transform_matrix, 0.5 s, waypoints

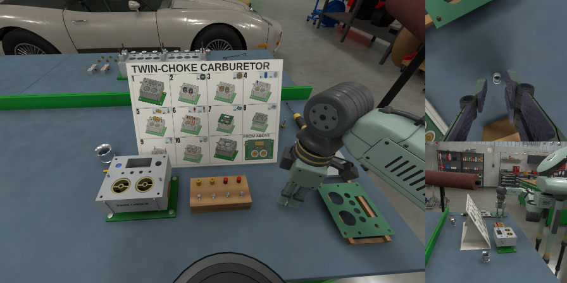R 498 -114 913, 0 0 -100, -99 14 0, 25. Base. Head 13 45. Camera 235 18 1318, 69 15 -70, 22 -98 0
matrix: -0.143 -0.990 -0.003 0.498 -0.990 0.143 -0.002 -0.114 0.002 0.003 -1.000 0.913; gripper: 0.025
base: 0.000 0.000 0.000
head: 0.220 0.781

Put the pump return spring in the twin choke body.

matrix: -0.144 -0.990 -0.003 0.498 -0.990 0.144 -0.001 -0.114 0.001 0.003 -1.000 0.891
